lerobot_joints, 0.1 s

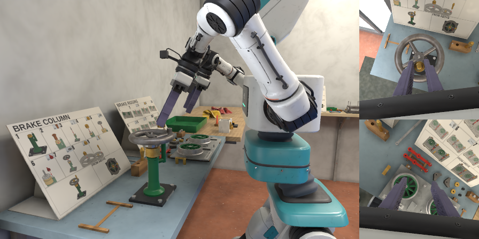R joints 127 68 -92 132 -81 96 44, 388 -271 1059, 42 -4 -91, 30 -94 18, 60. L joints 145 33 -112 121 -73 81 95, 417 142 1071, 44 12 -89, 26 -97 0, 25. Torso joints 303. Camera 226 902 1219, 17 -97 -18, -99 -17 -1
{"right_j1.pos": 127.3, "right_j2.pos": 68.3, "right_j3.pos": -91.6, "right_j4.pos": 132.1, "right_j5.pos": -80.9, "right_j6.pos": 96.2, "right_j7.pos": 43.8, "right_grip.pos": 47, "left_j1.pos": 144.5, "left_j2.pos": 33.1, "left_j3.pos": -111.7, "left_j4.pos": 121.2, "left_j5.pos": -73.1, "left_j6.pos": 80.6, "left_j7.pos": 94.8, "left_grip.pos": 19, "t1.pos": 302.8}

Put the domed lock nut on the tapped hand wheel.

{"right_j1.pos": 127.3, "right_j2.pos": 68.3, "right_j3.pos": -91.6, "right_j4.pos": 132.1, "right_j5.pos": -80.9, "right_j6.pos": 96.2, "right_j7.pos": 43.8, "right_grip.pos": 47, "left_j1.pos": 143.9, "left_j2.pos": 33.2, "left_j3.pos": -112.0, "left_j4.pos": 120.1, "left_j5.pos": -73.8, "left_j6.pos": 80.5, "left_j7.pos": 93.8, "left_grip.pos": 0, "t1.pos": 302.8}
